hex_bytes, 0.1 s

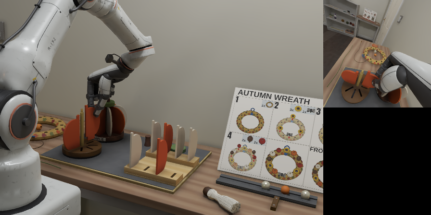R -220 414 1363, -18 97 -13, -73 -5 68, 0, tips 21 56 176, 23 77 178, 9 64 89, -15 61 79, -31 59 72. Base. Camera 1365, 1 27 96, 100 -5 0

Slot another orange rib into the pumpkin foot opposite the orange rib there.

8087F581C800800800FFF800800800800800800800800800800800800800800800800800800
